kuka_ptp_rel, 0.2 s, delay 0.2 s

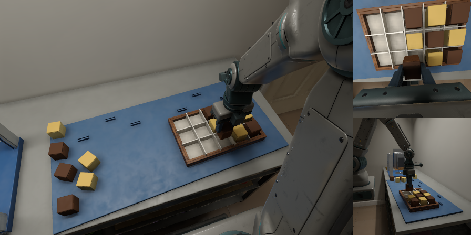R joints 24 19 4 128 -2 32 -21, 419 -132 134, 0 0 -100, 4 -100 0, 38. Torso joints 536. Base. Camera 130 134 696, 54 -18 -82, -31 -95 1

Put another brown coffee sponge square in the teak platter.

PTP_REL {A1 -0.03, A2 0.06, A3 -0.03, A4 -0.07, A5 0.01, A6 0.03, A7 0.00}
GRIP(35.8)
